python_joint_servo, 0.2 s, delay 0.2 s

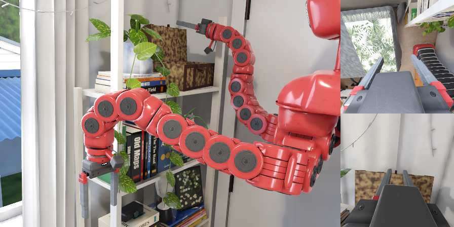R joints -38 34 20 20 12 -26 -8, 747 -60 1762, 97 15 21, 15 -99 0, 32. L joints 94 36 -30 5 19 -40 -26, 490 561 1234, 0 0 -100, 0 -100 0, 80. Torso joints 838. Camera -123 1009 1657, 63 -74 -21, -75 -66 4
right.servo_j([-0.661, 0.588, 0.348, 0.347, 0.208, -0.450, -0.134])
right.gripper.move(0.032)
left.servo_j([1.638, 0.633, -0.520, 0.088, 0.325, -0.690, -0.461])
left.gripper.move(0.080)
torso.move(0.838)

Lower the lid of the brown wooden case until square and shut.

right.servo_j([-0.652, 0.600, 0.323, 0.311, 0.176, -0.412, -0.167])
left.servo_j([1.636, 0.634, -0.519, 0.087, 0.325, -0.690, -0.461])
